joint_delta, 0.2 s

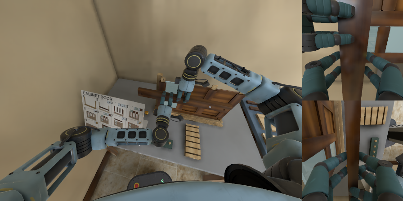R joints 74 55 -67 109 85 -102 -105, 453 -226 1064, 0 1 -100, -92 39 1, 15, tips 19 -15 130, 19 16 131, -19 16 131, -19 -15 130. L joints 53 5 -97 99 140 75 -86, 476 -156 1052, 92 -38 0, 0 0 -100, 45, tips 18 31 131, 19 -30 131, -19 -31 131, -19 31 131. Torso joints 770. Base. Camera 130 -14 1465, 63 -10 -77, -16 -99 0

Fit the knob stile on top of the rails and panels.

R501500500500500499501485t500525486i500462475m500461475r500537476 L500500500501500501500509t500506500i500493500m500493500r500507500 B500500500
